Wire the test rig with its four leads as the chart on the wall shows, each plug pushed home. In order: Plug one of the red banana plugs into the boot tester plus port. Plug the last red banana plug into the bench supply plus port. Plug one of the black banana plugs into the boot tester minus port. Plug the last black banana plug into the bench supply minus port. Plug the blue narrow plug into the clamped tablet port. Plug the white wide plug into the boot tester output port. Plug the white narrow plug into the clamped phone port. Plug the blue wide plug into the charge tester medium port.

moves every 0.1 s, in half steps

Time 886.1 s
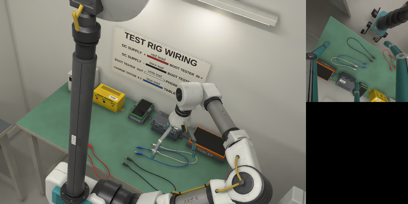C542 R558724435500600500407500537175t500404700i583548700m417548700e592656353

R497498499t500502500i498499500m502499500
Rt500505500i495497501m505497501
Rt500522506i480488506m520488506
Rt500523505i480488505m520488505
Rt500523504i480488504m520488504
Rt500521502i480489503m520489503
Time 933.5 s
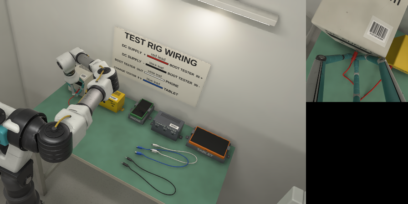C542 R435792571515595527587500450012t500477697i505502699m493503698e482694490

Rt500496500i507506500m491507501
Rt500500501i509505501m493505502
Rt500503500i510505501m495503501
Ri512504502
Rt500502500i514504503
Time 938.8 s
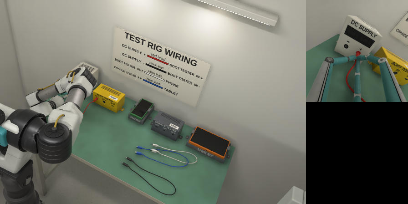C542 R431792569542528586590500457001t500491700i505502698m495505699e457702494

R510498522t500510497m504493498
R514498525t500515495m506491497
Rt500515494i494493497m509488495
Rt500516494i494493498m510486494
Rm510485494
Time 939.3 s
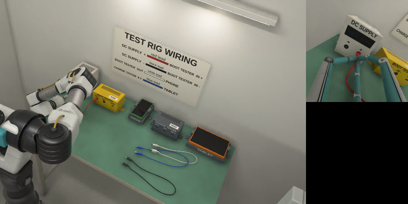C542 R431792570541529586590500457000t500492699i504502696m494505699e457702494

hold
hold
R513498523
R515496524
hold
R516496526
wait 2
R516496526
R519494527
hold
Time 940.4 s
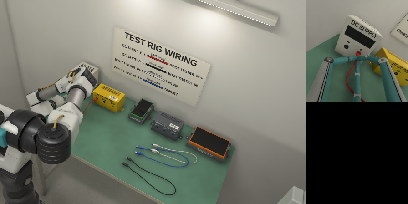C542 R431792570541529586590500457000t500492699i503502696m494505699e457702494

R520494528
R520494528504502498500
hold
hold
hold
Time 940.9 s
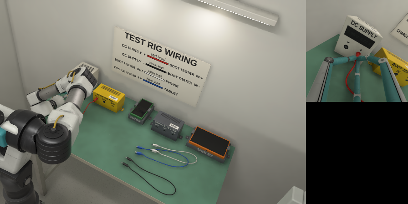C542 R432792570541529586590500457000t500493699i503503696m494504699e457701494

hold
R516496519
R513496514
R508496507
R504496500
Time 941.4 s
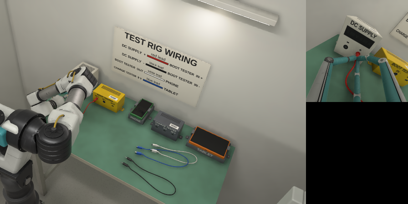C542 R432792570541528587590500457000t500493699i503502697m494504699e457701494

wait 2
Rt500512496
Rt500510497
Rt500509498
Rt500508498i495495498
Rt500493499i509505501m492504500
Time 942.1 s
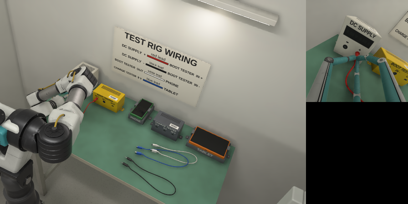C542 R432792570542528587590500456000t500491700i503501697m494503699e457701494

Rt500495498i508505501m494504499
Rt500495498i509506501m494504498
Rt500493499i508505501m494504500
Rt500489501i505503501m497502501
Rt500489502
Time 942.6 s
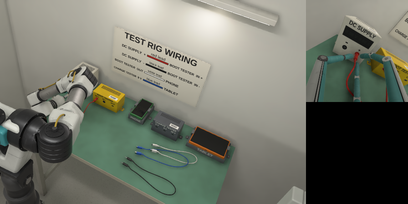C542 R433792570542528586590500456026t500478698i515508699m485509699e457701494

Rm500500501
hold
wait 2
R496504495
R493508494
R493508494
